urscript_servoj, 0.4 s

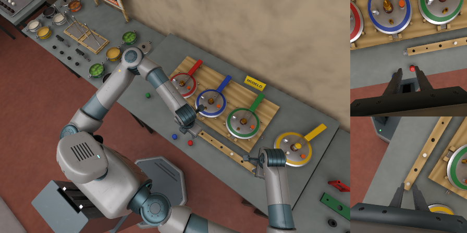R joints 80 77 -75 115 -90 96 107, 486 -477 919, 0 0 -100, 94 35 0, 29. L joints 103 1 -92 109 -79 83 -75, 427 -121 963, 1 -1 -100, -4 -100 1, 44. Torso joints 641. Base. Camera 216 -345 1961, 22 32 -92, 61 -78 -12
servoj([1.4044, 1.3468, -1.3076, 1.9986, -1.5639, 1.6767, 1.8628]) # right
rq_move(197) # right
servoj([1.8042, 0.0156, -1.6141, 1.9004, -1.3799, 1.4544, -1.3163]) # left
rq_move(167) # left
set_torso([0.641])
set_base([0.000, 0.000, 0.0000])

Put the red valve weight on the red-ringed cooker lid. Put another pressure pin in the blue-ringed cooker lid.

servoj([1.4047, 1.3451, -1.3078, 1.9980, -1.5646, 1.6773, 1.8638]) # right
servoj([1.7490, -0.0393, -1.6668, 1.9400, -1.4547, 1.4075, -1.2236]) # left
set_base([0.000, 0.000, -0.0004])
